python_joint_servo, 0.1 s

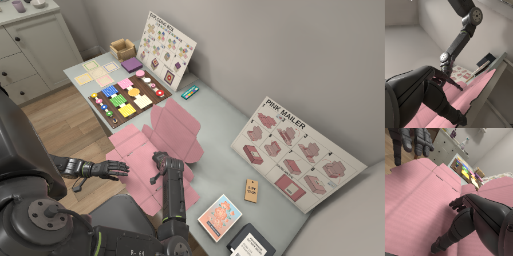R joints 26 34 -66 93 62 -44 -39, 383 -44 20, 0 2 -100, 16 99 2, 81, tips 13 -10 103, 18 89 104, 4 90 106, -11 90 102, -24 88 86. L joints -32 23 -36 92 -4 38 1, 231 15 43, 59 -56 -58, -42 40 -81, 81, tips 13 10 103, 18 -88 105, 3 -89 105, -11 -90 102, -24 -88 86. Torso joints 861. Base. Camera 218 -381 858, 41 39 -82, 74 -67 5
right.servo_j([0.461, 0.591, -1.148, 1.627, 1.089, -0.771, -0.683])
right.gripper.move(0.081)
right.move_thumb(0.013, -0.010, 0.103)
right.move_index(0.018, 0.089, 0.104)
right.move_middle(0.004, 0.090, 0.106)
right.move_ring(-0.011, 0.090, 0.102)
right.move_little(-0.024, 0.088, 0.086)
left.servo_j([-0.555, 0.396, -0.626, 1.607, -0.063, 0.658, 0.012])
left.gripper.move(0.081)
left.move_thumb(0.013, 0.010, 0.103)
left.move_index(0.018, -0.088, 0.105)
left.move_middle(0.003, -0.089, 0.105)
left.move_ring(-0.011, -0.090, 0.102)
left.move_little(-0.024, -0.088, 0.086)
torso.move(0.861)
base.move(0.000, 0.000, 0.000)

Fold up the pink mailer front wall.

right.servo_j([0.465, 0.587, -1.148, 1.605, 1.105, -0.766, -0.705])
right.move_thumb(0.013, -0.010, 0.104)
right.move_middle(0.004, 0.091, 0.105)
left.servo_j([-0.540, 0.400, -0.629, 1.600, -0.062, 0.657, 0.022])
left.move_thumb(0.013, 0.011, 0.104)
left.move_index(0.018, -0.089, 0.104)
left.move_middle(0.003, -0.090, 0.105)
left.move_ring(-0.010, -0.091, 0.102)
left.move_little(-0.023, -0.087, 0.086)
